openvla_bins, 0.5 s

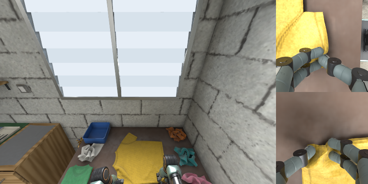R 181 626 654, -5 90 44, -100 -5 -2, 20, tips 0 -19 145, 12 18 147, -12 18 147. L -115 640 592, 37 82 43, 0 46 -89, 0, tips 0 3 141, 12 -6 145, -12 -7 145. Base. Head 0 28. Camera 880, 0 -88 -47

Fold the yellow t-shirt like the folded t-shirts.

133 127 128 128 128 128 68 128 124 128 128 133 128 128 131 128 128 128 128 128 128 128 0 128 128 128 128 128 128 128 128 128 128 128 128 128 128
